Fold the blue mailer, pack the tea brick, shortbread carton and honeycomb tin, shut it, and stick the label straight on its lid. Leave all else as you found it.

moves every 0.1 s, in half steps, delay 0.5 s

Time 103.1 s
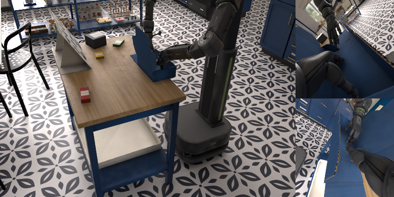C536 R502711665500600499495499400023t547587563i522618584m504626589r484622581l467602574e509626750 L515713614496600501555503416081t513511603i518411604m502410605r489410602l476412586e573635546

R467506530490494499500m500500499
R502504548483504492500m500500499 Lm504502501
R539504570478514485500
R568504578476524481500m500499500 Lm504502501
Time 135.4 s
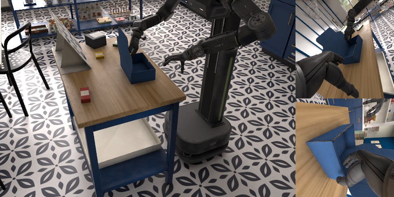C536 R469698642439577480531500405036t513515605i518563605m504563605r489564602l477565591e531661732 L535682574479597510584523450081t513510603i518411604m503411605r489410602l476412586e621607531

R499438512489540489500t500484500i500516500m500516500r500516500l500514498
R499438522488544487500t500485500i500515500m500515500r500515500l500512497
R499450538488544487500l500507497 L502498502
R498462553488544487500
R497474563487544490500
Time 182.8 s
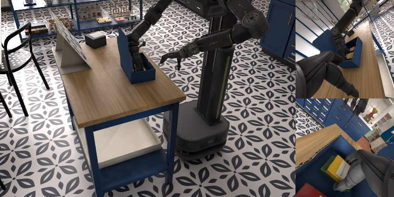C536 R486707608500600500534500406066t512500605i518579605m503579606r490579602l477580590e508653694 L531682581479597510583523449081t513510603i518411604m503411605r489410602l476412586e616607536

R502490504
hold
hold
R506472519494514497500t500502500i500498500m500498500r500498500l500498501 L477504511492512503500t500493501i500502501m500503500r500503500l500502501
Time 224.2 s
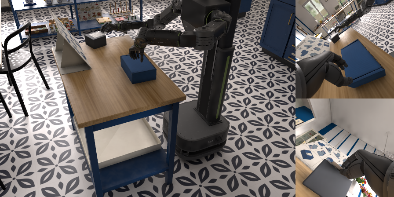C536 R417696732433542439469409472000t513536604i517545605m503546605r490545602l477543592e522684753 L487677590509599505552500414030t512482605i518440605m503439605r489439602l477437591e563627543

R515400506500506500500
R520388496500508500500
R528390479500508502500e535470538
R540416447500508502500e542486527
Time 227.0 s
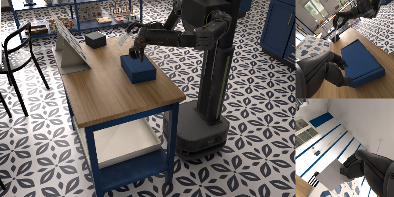C536 R472665650418543462461410481000t513537603i517545605m504546604r490542601l477543592e534700739 L487677590509599505552500414030t512482605i518440605m503439605r489439602l477437591e563626543

R524496463t500499500i500501500m500501500r500501500l500501500e488498463
Rt500499500i500501500m500502500r500502500l500502500
Rt500498500i500502500m500502500r500503500l500503500
Rt500498500i500503500m500503500r500503500l500503500
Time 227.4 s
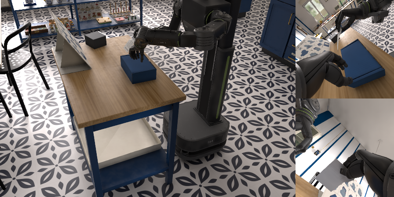C536 R483665632417544467459410483000t513537603i517545605m504546604r490542601l477543592e538708716 L488677590509599505552500414030t512482605i518440605m503439605r489439602l477437591e563627543

Rt500492500i500506500m500506500r500508500l499507500
Rt500489500r500509501l500507500
Rt500488500i501504500l500506500
Rt500491500m499501500l500505500
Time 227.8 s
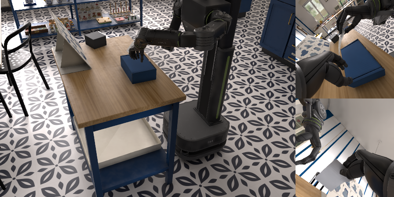C536 R487664625416544468459410484000t513536604i517547605m504547605r490543601l477544592e537708706 L488677590509599506552500414030t512482605i518440605m503439605r489439602l477437591e563626543

Rt500494500r500502500
hold
Rl500501500
Rt500500501m500501500
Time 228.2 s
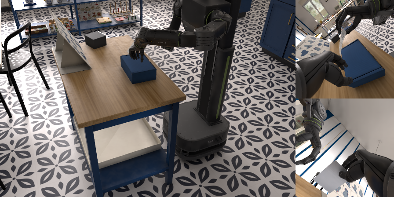C536 R487664625416544468459410484012t513528604i517552605m504553605r490551602l477551592e537708706 L488677590509599506552500414030t512482605i518440605m503439605r489439602l477437591e563626543

Rt500502501
Rt500503501
Rt500504500
hold
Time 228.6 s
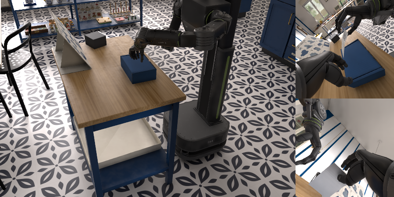C536 R487664625416544468459410484020t513520604i518553605m503553605r490554602l477555592e537708706 L488677590509599506552500414030t512482605i518440605m503439605r489439602l477437591e563626543

Rt500503500
R501500506
hold
Rt500501500
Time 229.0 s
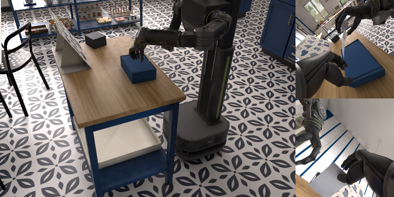C536 R487664625416544468459410484019t513522605i518553605m503554605r490554602l477556592e537708706 L488677590509599506552500414030t512482605i518440605m503439605r489439602l477437591e563626543

hold
R500500502
hold
hold
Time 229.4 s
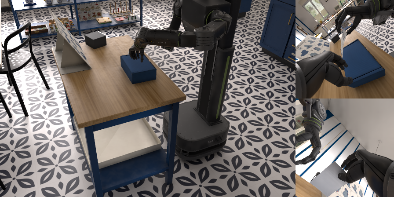C536 R487664625416544468459410484016t513525605i518553605m503554605r490554602l477556592e537708706 L488677590509599506552500414030t512482605i518440605m503439605r489439602l477437591e563626543

R498522500502500502500t500500499
R494546497506502503500
R491562495508502503500
R494566497508504503500t500499500
R502560502505502505500
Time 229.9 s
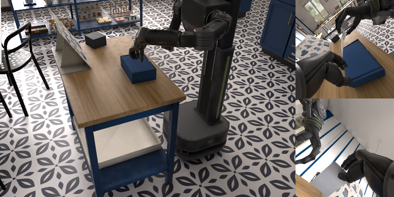C536 R487664625416544468459410484015t513526605i518553605m503554605r490554602l477556592e537708707 L488677590509599506552500414030t512482605i518440605m503439605r489439602l477437591e563626543

R513554507501502506500
R521548510499500508500t499499500e512500529
R523548509497500508500
R523548509497500508500
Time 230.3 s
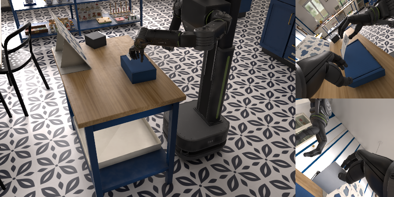C536 R485672624415544470460410481015t513526604i518553605m503554605r490554602l477556592e538708709 L488677590509599506552500414030t512482605i518440605m503439605r489439602l477437591e563626543

R521544510497500506500
R515532506
Rt500500501
hold
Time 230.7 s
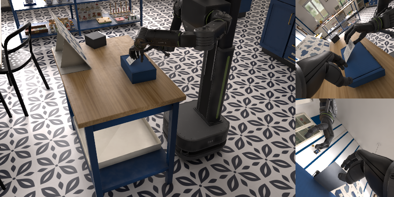C536 R487681625413541471464409481016t513525604i518553605m503554605r490554602l477556592e541709714 L488677590509599506552500414030t512482605i518440605m503439605r489439602l477437591e563626543

R502500502t501501501
hold
Rt501501500
R502502502 L492510521
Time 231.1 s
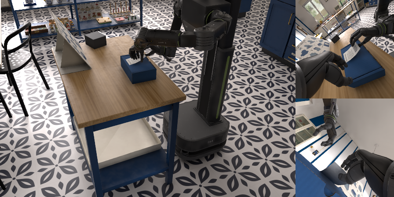C536 R490688626412537471467407482017t512524604i518553605m503554605r490554602l477556592e543709718 L488677590509599506552500414030t512482605i518440605m503439605r489439602l477437591e563627543

R504506502 L472530554
R504510502t500500499 L456548586e431518543
R504514503 L448556607e418516556
R504512503 L448554617
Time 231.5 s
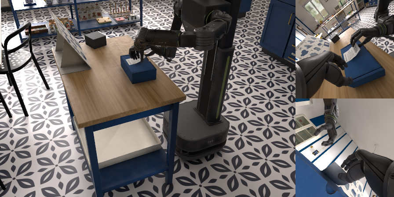C536 R490688626412537471467407482016t513525605i518553605m503554605r490554602l477556592e543709718 L488677590509599506552500414030t512482605i518440605m503439605r489439602l477437591e563627543

L450550623
L462542603
L478538565
Rt499499500 L491534529
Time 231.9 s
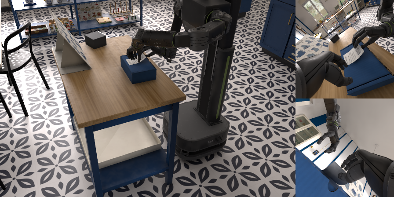C536 R491689626412537471467407482016t513526605i518553605m503554605r490554602l477556592e544709718 L483682599509599506552500414030t512482605i518440605m503439605r489439602l477437591e558628546

L499532508
L502526504
hold
L506504501e498496500
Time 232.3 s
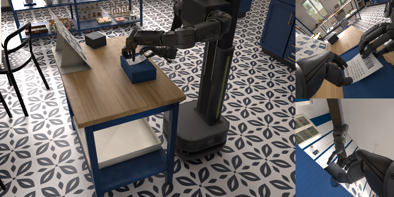C536 R491691626412537471467407482016t513525604i518553605m503554605r490554602l477556592e544709718 L474691617510599505551500414030t512482605i518440605m503439605r489439602l477437591e544631557

L510486503
L523478509t501499499m500499501
L538478516
Rt500501501 L544498517
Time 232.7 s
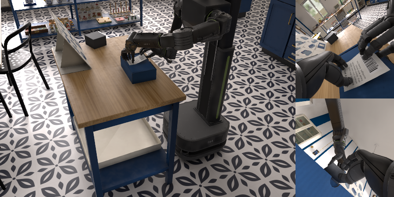C536 R491691626412537471467407482017t513524604i518553605m503554605r490554602l477556592e544709718 L474695619508599505552500414031t512483605i518440605m503440605r489439602l477437591e542634560

L536524514
L523534507t500500501
hold
R513498505t500496499i500505500m500505500r500505500l500505500 L506516501m500500501
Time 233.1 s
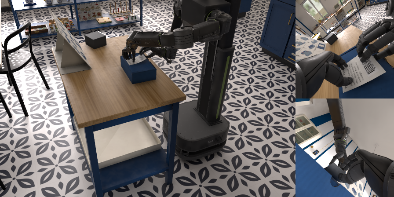C536 R491691626412537471467407482017t512524604i518553605m503554605r490554602l477556592e544709718 L475693620509599505552500414030t512482604i518440605m503439605r489439602l477437591e542632559

R532496512t500495499i500506500m500506500r500506500l500506500 Lt500501500
R549494518
R559492521t499501498
R553484538t499501498i500504500m500503500r500503500l500503500
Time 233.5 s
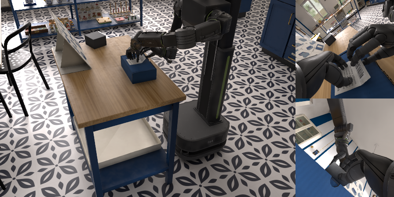C536 R491691626412537471467407482018t512523606i518553605m503554605r490554602l477556592e544708718 L480695622508600506552501415030t513482604i518440605m503439604r489439602l477437591e544632557

R532470563t498496498i500509500m500508500r500508500l500509500 Lt495500500m499496503
R512456587t498493498i500511500m500510500r500511500l500511500 L504504500t495500500m499495503
R500450601t495493498e491470594 L510484503t493501501i499500500m499494503e504482498
R493446606e484460599 L525476509t494502501
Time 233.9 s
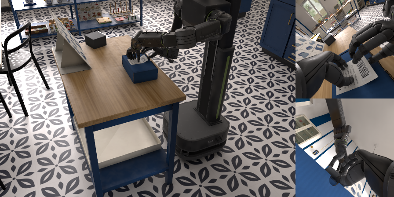C536 R495691628412537471467407482032t514514606i518559605m503560605r490560602l477561592e546709720 L481695623508600506552500414029t517483604i518440605m504442604r489439602l477437591e545632557

R490448604t495499499 L546478517t498501500m500496502
R492456584t496500500 L555496522t501500500m500501500
R498472551t497501501 L546524517t502500500m500502499
Rt499501501 L529534511t502500500
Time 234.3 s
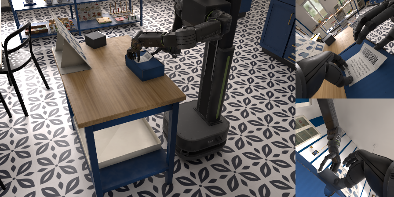C536 R500686638412537470467407482049t516506604i518568605m503568605r490568602l477571592e549707728 L482695623508599506552501414028t514481604i518440605m504442604r489439602l477437591e545632557

Rt500502501 L515528504
Rt501502501 L510518501
Rt501502501 Lm501501501
Lt502500500
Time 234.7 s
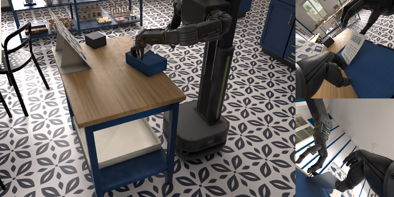C536 R498678654412537470467407482053t511505603i518570605m503570605r490571602l477573592e546700745 L488693625508600505552500415032t511482605i517440605m503437607r489439602l477437591e547627555

R500500500t502502500 Lt503500500
Lm501501501
Lt504499501
Rt501500500 Lm501501502
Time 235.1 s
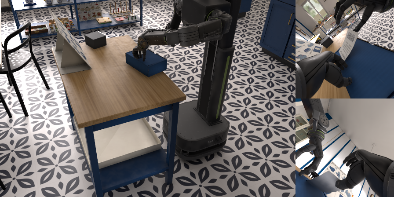C536 R498677656412537471467407482051t510507604i518570605m503570605r490571602l477573592e546698747 L490695626507600506552501415031t511482604i517440605m502439604r489439602l477437591e547628554

Lt503496500i500502500m501500501
Lt503491498i500505499m500501500
Rt500499500 Lt503490498m500502500
Lt502493499i500502500
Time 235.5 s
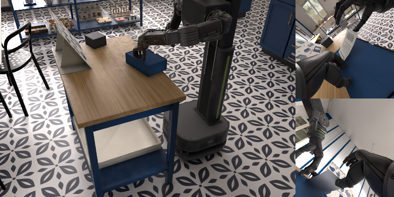C536 R498677656412537471467407482049t512509605i518570605m503570605r490571602l477573592e546698747 L490695626507600505552501415031t511482604i517440605m503439604r489439602l477437591e547628554

Lm500502501
Lt501501500i500498500
Lt501502501
Rt500499500 Lt501503501i500498500
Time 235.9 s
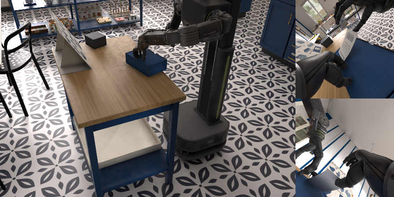C536 R498677656412537471467407482049t513509605i518570605m503570605r490571602l477573592e546698747 L490695626507600505552501415028t511481604i517443605m503439604r489439602l477437591e547628554

R502498500498500502500 Lt500504501i500498500
R500488502497500506500 Lm501500502
R498478504495500513500
R498470504494500519500 Lt501505501
R499466506494500521500 Lt501504501
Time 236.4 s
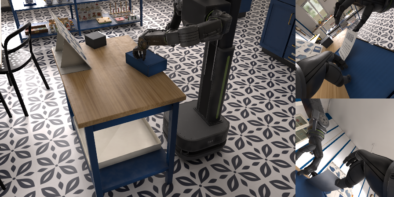C536 R498677656412537471467407482049t513508605i518570605m503570605r490571602l477573592e546698747 L490695626507600506552501415022t512476603i517443605m503439603r489440601l477437591e547628554

R499466506494500521500 Lt501503501m500500502
R497468506494500519500 Lt500502501
R498476504496500515500 L502514496500502496500
L497514492
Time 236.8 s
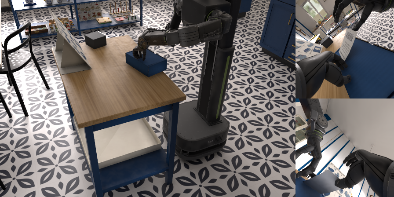C536 R498676656411534470470406484050t513508605i518571605m503570605r490571602l477573592e546698748 L490695626507600506552501415023t512476603i517441605m503440603r489440602l477437591e547628554

L488516485500504496500t500503501
L479516478498506498500t500504501
L468516470498508498500
L461516464500510498500
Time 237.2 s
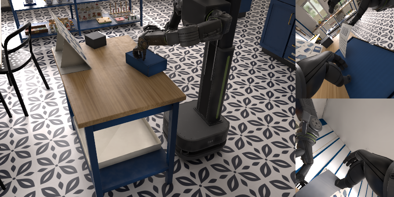C536 R497670657407522469481403487050t513508605i518571605m503570605r490571602l477573592e544697748 L490695626507600506552501415023t512476603i517441605m503440604r489440602l477437591e547628554

L457518463500510498500t497505501e489526509
L457516463500510498500i500499501
Rt500501499 L457516463498510500500
L459516465498510500500
